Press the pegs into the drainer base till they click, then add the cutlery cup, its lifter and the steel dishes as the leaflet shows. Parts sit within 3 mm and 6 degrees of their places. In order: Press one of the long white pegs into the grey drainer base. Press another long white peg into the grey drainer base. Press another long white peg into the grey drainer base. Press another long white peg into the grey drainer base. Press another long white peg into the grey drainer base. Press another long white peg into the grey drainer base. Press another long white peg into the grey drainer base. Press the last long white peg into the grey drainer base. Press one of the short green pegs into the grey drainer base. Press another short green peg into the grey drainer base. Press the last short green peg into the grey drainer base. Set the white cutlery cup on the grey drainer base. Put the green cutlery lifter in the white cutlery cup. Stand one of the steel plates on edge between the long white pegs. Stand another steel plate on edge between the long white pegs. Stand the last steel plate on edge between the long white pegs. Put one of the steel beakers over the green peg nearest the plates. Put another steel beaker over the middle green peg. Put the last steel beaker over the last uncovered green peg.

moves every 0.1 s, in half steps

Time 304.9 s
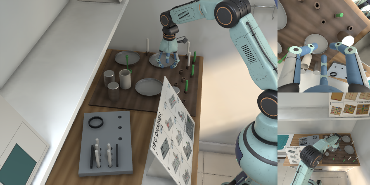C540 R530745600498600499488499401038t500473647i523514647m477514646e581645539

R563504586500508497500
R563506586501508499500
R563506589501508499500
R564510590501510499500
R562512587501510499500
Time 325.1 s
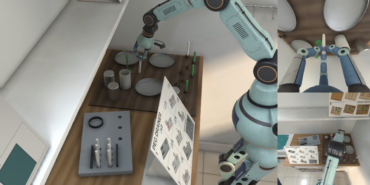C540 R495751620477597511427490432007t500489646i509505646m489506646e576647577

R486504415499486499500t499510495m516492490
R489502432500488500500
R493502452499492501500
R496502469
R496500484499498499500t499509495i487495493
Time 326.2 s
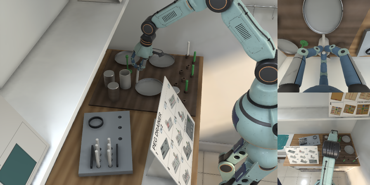C540 R493751602477597508434490426007t500490645i509505646m489506646e575644569

B500516501
B500523501
B500528501
B500531501
B500533501
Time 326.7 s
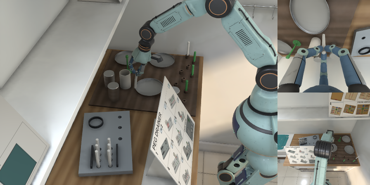C540 R490751589477597508434490426007t500490645i509505646m489506646e573644556

Rt499509495m516492490 B500533501
B500532501
B500530501
B500526501
B500521501
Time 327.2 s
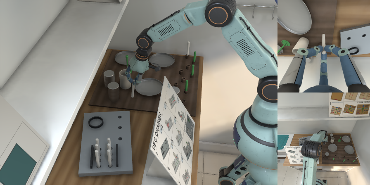C540 R487751571477597508434491425007t500490645i509505646m489506646e570644539

B500515500
B500509500
hold
hold
hold
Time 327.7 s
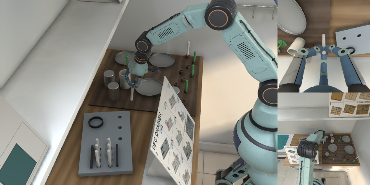C540 R486751567477597508434490425007t500490645i509505646m489506646e569644535

hold
hold
Rt499509495m517491489
Rt499509495i487496492
Rt499509495
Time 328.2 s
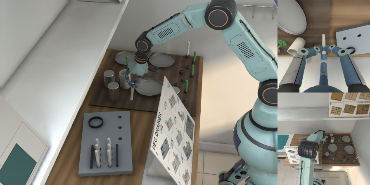C540 R486751567477597508434490425007t500490645i509505646m489506646e569644535

Rt499509495i486495492
Rt499509495i485495492m518491489
R496500493t499510494i484494491m518490488
R487498474500496500500t499510494
R477496451500494497500t499510495
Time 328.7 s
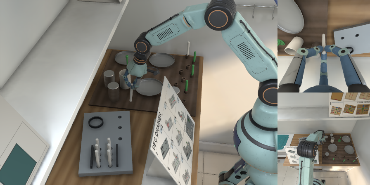C540 R484751563477597508435491424007t500490645i509505645m489506645e569645534

R468496429500490497500t499511494i483494490m519490487
R462494416500488497500t499511494
R456494407499488496500t499511494
R455494403497488497500t499511494
R452492400497486497500t499511494
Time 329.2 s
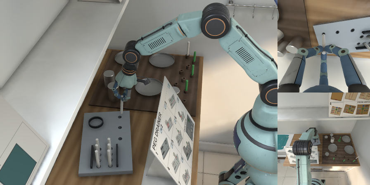C540 R473749539480598505444492418006t500490645i509505645m489506645e563648525

R454492402499486496500t499511494
R454492402499488496500t499511494
R454494402499488499500t499511494
R454496402499490499500t499511494
R454498402499490499500t499511494
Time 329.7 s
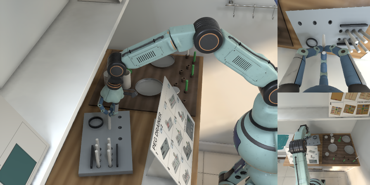C540 R461748512483598502453494412006t500490645i509505645m489506645e555656514

R454502404499488499500t499511494
R457508412497488497500t499511494
R465518426499486496500t499511494m520490487
R476526446499486496500t499513493i481492488m522488485
R487528474499490499500t498513493
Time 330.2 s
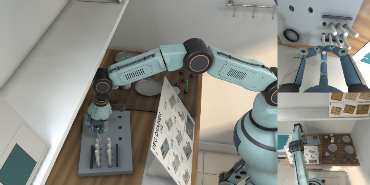C540 R452752492486599500464495407006t500490645i509505645m489506645e545671504

R496524493t499511494i483494490m519490487
Rt499511494
Rt499511494
Rt499511494
Rt498511494
R498502504t498511494
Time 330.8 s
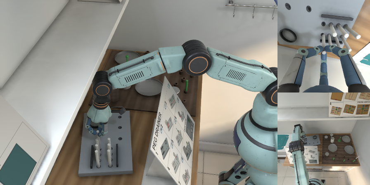C540 R452754492486599499464494407006t500490645i509505645m489506645e544673504

R495506510497500497500t498511494
R492512512496500496500t498511494m520490487
R494514508496500496500t498511494
R497512503t498510494
R499514501t498510494
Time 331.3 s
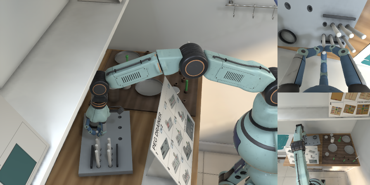C540 R450757494489599497464493407006t500490645i509505645m489506645e542677505

R500512500t498510494
R500508500t498512494i482493489m521489486
Rt498515492i478491486m524487483
Rt498517490i476489483m527485479
Rt498518489i475489482m528485478
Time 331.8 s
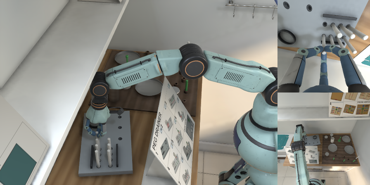C540 R450758494488599497464493407006t500490645i509505645m489506645e542678505

R500508500t498517490m527485479
R500514500t498517490i476489483m526486481
R500520500t498517490
R500522500t498516490
R500528500t498516490
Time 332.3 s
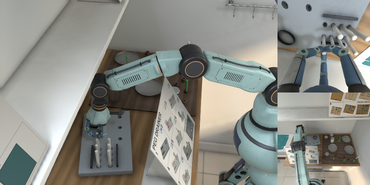C540 R450760494488599497464493407006t500491645i509505645m489506645e542678505

R500532500t498516490i476489483
R500528500t500518489i475485481m526485481
Rt500519488i475485480m527484480
Ri474484479m528484479
hold
Rt500520487m528484478
R500524500t500512493i483490489m518490489
R500516500t500502499i497498499m504498499
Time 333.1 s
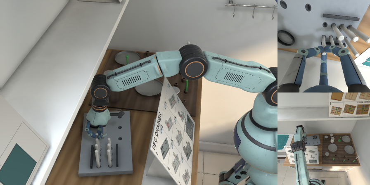C540 R450761494488599497464492407006t500491644i508505644m488507645e541679505

R500510500t500498500i501501500m499501500
R500508500t500496500i503502500m497502500
R500502500t500491500i508504500m494504499
Rt500484501i514508501m489507500
R500490500t500487502i513507502m491506501
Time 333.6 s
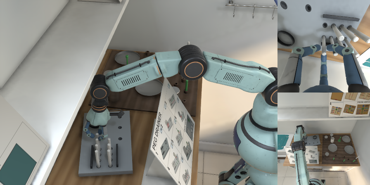C540 R450761494489599497464493407028t500478645i518511645m480512645e541679505

R500476500i508504502m494503501
R505466509m498501501
R518468529500504500500
R533474551500508500500
R547480573501510499500
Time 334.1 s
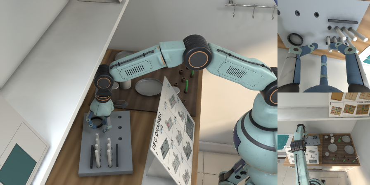C540 R455753502488599498461493408038t500474646i523513647m477514647e545670508

R555482588501512499500
R559486592503514500500
R559488592503514500500
R559490592501512499500
R559492592501512499500
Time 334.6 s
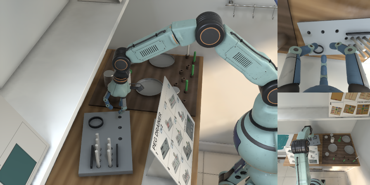C540 R471750527488599500450494414038t500473646i523513647m477514647e557653519

R559492595501512499500
R561494594501514499500
R561496594504514499500
R559496595504514499500
R558496591501512499500
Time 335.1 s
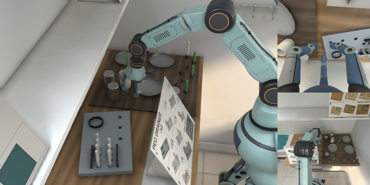C540 R488748553488599503439495421038t500473646i523513647m477514647e567644529

R559496592501512499500
R559498592501512499500
R558498593503514500500
R558498593504514499500
R561498594503514497500
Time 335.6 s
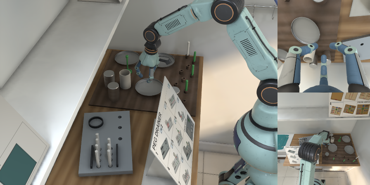C540 R504747579488599506430496429038t500473646i523513647m477514647e575641538

R561498594501514499500
R559498592503512500500
R561498594503512500500
R561498594503514500500
R558498591504514499500
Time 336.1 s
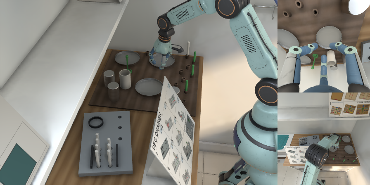C540 R521747605489599509422497438038t500473646i523513647m477514647e582640548

R556500592503512497500
R558500593501512499500
R561500594503514500500
R559500592503514500500
R559502592503514500500
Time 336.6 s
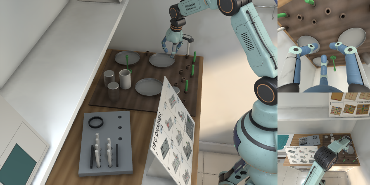C540 R537747631490599511415498448038t500473646i523513647m477514647e587644559

R561504594503514500500
R558504593504512499500
R559506592504512499500
R558508591503514500500
R558510591503514500500
